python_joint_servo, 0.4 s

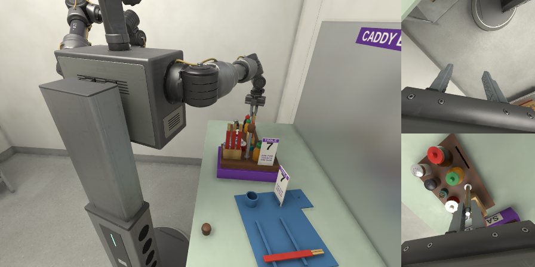R joints 90 14 -123 29 -73 28 -69, 685 -342 1000, 0 0 -100, -3 -100 0, 13. L joints 131 37 -111 130 -72 28 -119, 409 239 1220, 0 0 -100, -86 51 0, 60. Torso joints 855. Base. Camera -428 -483 1507, 78 35 -51, 41 -91 0
right.servo_j([1.571, 0.242, -2.145, 0.510, -1.266, 0.495, -1.200])
right.gripper.move(0.013)
left.servo_j([2.289, 0.641, -1.935, 2.271, -1.265, 0.486, -2.072])
left.gripper.move(0.060)
torso.move(0.855)
base.move(0.000, 0.000, 0.000)

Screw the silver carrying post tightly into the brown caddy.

right.servo_j([1.557, 0.230, -2.118, 0.474, -1.286, 0.478, -0.306])
right.gripper.move(0.000)
left.servo_j([2.284, 0.642, -1.936, 2.274, -1.263, 0.479, -2.070])
torso.move(0.858)
